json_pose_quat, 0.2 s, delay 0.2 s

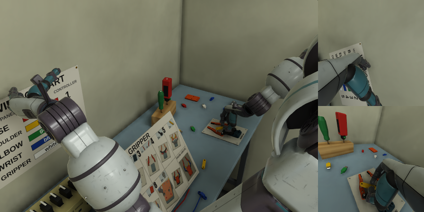R 415 -470 33, 26 20 -94, 63 -78 1, 0, tips 24 41 134, 27 69 136, 9 55 83. L 781 247 496, 64 -77 9, -72 -55 43, 119, tips 21 14 152, 30 -130 154, 6 -130 154. Base. Camera 83 677 868, 45 -72 -52, -85 -53 0
{"right": {"position": [0.415, -0.470, 0.033], "rotation": [0.053, -0.929, -0.331, -0.160], "gripper": 0.000, "thumb": [0.024, 0.041, 0.134], "index": [0.027, 0.069, 0.136], "middle": [0.009, 0.055, 0.083]}, "left": {"position": [0.781, 0.247, 0.496], "rotation": [0.453, 0.659, -0.145, 0.583], "gripper": 0.119, "thumb": [0.021, 0.014, 0.152], "index": [0.030, -0.130, 0.154], "middle": [0.006, -0.130, 0.154]}, "base": [0.000, 0.000, 0.000]}

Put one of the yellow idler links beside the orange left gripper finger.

{"right": {"position": [0.415, -0.469, 0.033], "rotation": [0.068, -0.926, -0.332, -0.168], "gripper": 0.001, "thumb": [0.025, 0.045, 0.133], "index": [0.028, 0.065, 0.134]}, "left": {"thumb": [0.021, 0.013, 0.152]}}
